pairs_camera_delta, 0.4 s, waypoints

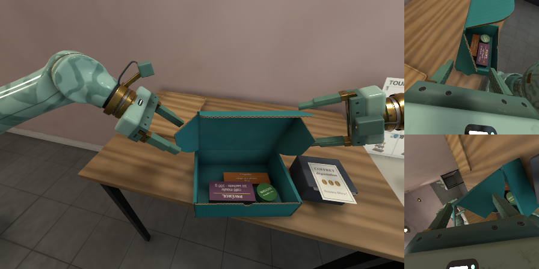R 251 -22 383, -82 14 56, 41 83 39, 92. L -61 0 384, 73 48 49, 0 71 -70, 80. Base. Head 14 42. Camera 455, 0 -74 -67

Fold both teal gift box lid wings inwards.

R: position x=+46 y=-11 z=-8 rotation rx=+0.1 ry=+0.0 rz=+0.1 grip=-1 | L: position x=-51 y=+33 z=-54 rotation rx=-0.2 ry=-0.1 rz=+0.0 grip=-50 | base forward=+0 left=+0 turn_left=+0.0 | head pan=+0.1 tilt=+0.1
